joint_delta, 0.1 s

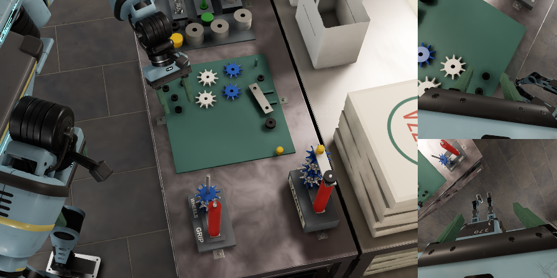R joints 141 33 -71 104 128 -115 84, 336 -145 403, 0 0 -100, 0 -100 0, 110. L joints 123 86 -122 129 -98 43 -6, 399 312 34, 35 -41 -84, -75 -66 1, 60. Torso joints 465. Base. Camera 658 -548 1334, -10 51 -86, 98 21 0

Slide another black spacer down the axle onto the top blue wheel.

L479490491490481475505469 B500500500
